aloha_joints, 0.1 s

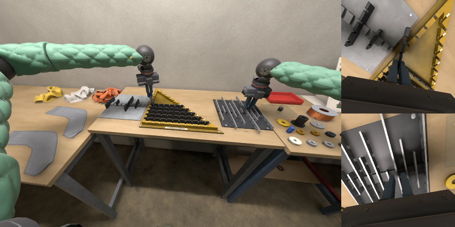R joints 99 64 -94 112 95 -92 48, 711 -368 41, 0 -1 -100, -1 -100 1, 16. L joints 110 48 -103 112 -78 87 -90, 716 193 82, 1 1 -100, 47 -88 -1, 6. Torso joints 489. Base. Head 6 39. Camera 147 8 415, 77 9 -63, 11 -99 0
[1.914, 0.830, -1.800, 1.955, -1.368, 1.512, -1.563, 0.05, 1.733, 1.113, -1.649, 1.952, 1.650, -1.605, 0.843, 0.14, 0.489, 0.000, 0.000, 0.000, 0.108, 0.673]

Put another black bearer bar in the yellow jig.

[1.922, 0.791, -1.809, 1.941, -1.358, 1.502, -1.280, 0.00, 1.733, 1.113, -1.649, 1.952, 1.650, -1.605, 0.843, 0.14, 0.489, 0.000, 0.000, 0.000, 0.107, 0.673]
